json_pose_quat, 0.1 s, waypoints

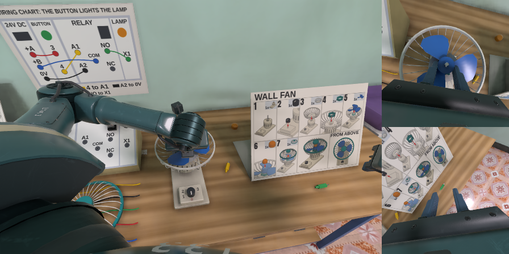R 519 -170 218, 61 -1 -79, -1 -100 0, 36. L 403 278 128, 42 37 -83, 65 -76 -1, 36. Base. Head 34 41. Camera 99 48 544, 62 43 -66, 57 -82 0
{"right": {"position": [0.519, -0.170, 0.218], "rotation": [0.003, 0.946, -0.006, 0.324], "gripper": 0.036}, "left": {"position": [0.403, 0.278, 0.128], "rotation": [0.103, -0.898, -0.329, -0.273], "gripper": 0.036}, "base": [0.000, 0.000, 0.000], "head": [0.601, 0.720]}

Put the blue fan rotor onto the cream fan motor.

{"left": {"rotation": [0.102, -0.899, -0.325, -0.274], "gripper": 0.052}, "head": [0.594, 0.717]}
